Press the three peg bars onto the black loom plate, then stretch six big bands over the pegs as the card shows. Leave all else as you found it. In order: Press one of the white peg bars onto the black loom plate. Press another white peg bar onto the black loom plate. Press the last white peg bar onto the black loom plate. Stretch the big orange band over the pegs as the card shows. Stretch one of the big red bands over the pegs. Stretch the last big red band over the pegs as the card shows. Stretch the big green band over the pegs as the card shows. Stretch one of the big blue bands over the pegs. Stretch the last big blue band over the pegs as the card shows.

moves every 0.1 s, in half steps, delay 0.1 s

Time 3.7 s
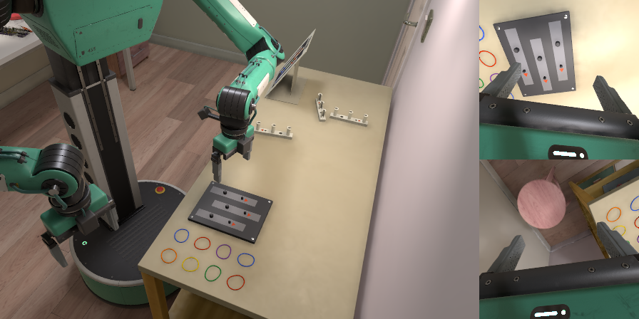C543 R428665360500600501565499576110e337592354 L502675431500600501565499576110e526634522

B507484504
B503492502
hold
hold
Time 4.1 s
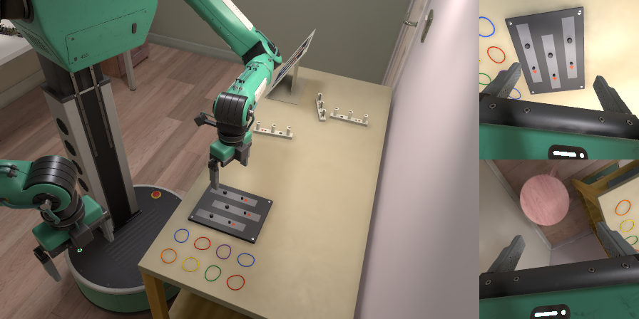C543 R428665355500600501564500577110e337592345 L501675427500600501564499577110e523634516

hold
hold
hold
hold
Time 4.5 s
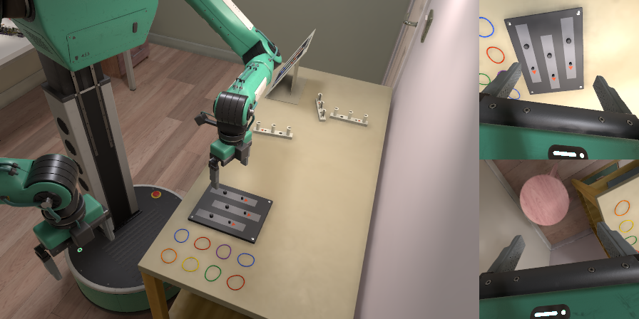C543 R428665355500600501564499577110e337592345 L501675427500600501564499577110e523634516

hold
hold
L511500514500500500460
L524500527500498500460
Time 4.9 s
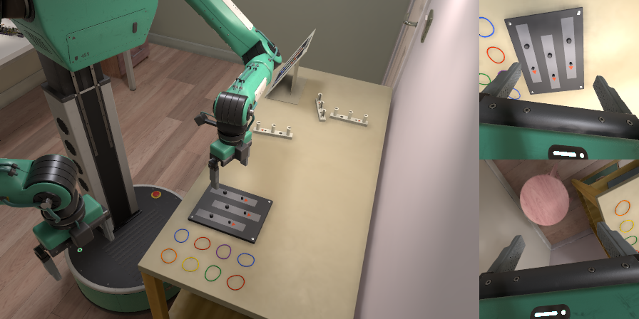C543 R428665355500600501564500577110e336592345 L501675427500600501564499577110e523634516

L544500547500496500460
L563502565500494500460
L573504575500494500477
L573504578500494500500
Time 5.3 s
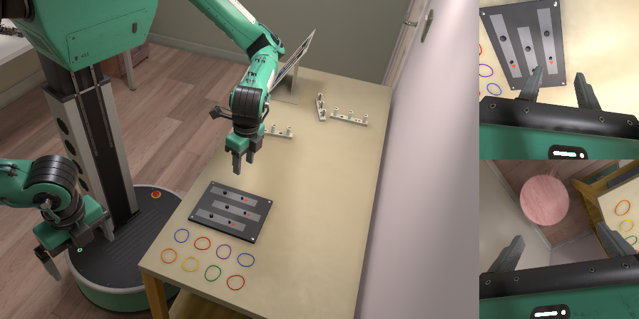C543 R428665355500600501564499577110e337592345 L512675438500600501561499579046e526632526

L573502578500492500500
L573502578500492500500
L572504576500494500500e513466576
L575504576499494498500
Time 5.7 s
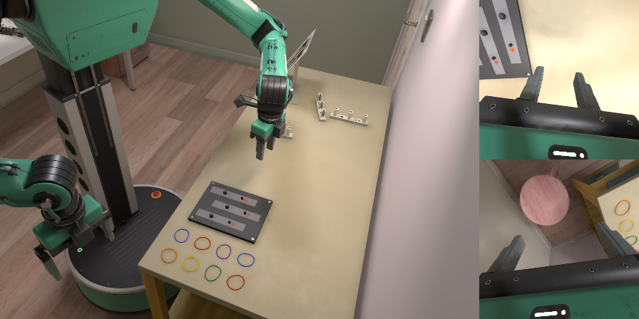C543 R428665355500600501564500577110e336592345 L528676454500600501557499582046e529627544

L576502578499494498500
L573504578500494500500
L572504576500492500500
L573502575500492500500
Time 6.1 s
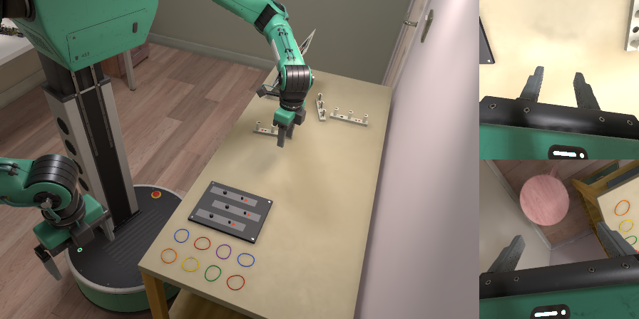C543 R428665355500600501564500577110e336592345 L544677470500600500554500584046e530620560

L575502576500494500500
L572504576500494500500
L572504576500494500500
L573502575500494500500
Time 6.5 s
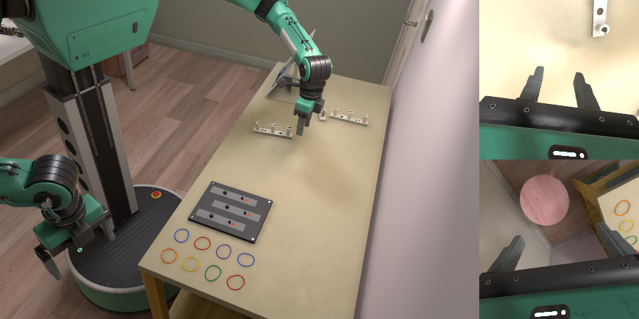C543 R428665355500600501564500577110e337592345 L560678486500600500549500587046e530613572

L572502576502492499500
L572502576500492497500e500472526
L573502578499494498500e500476520
L573502578500494500500e501480514
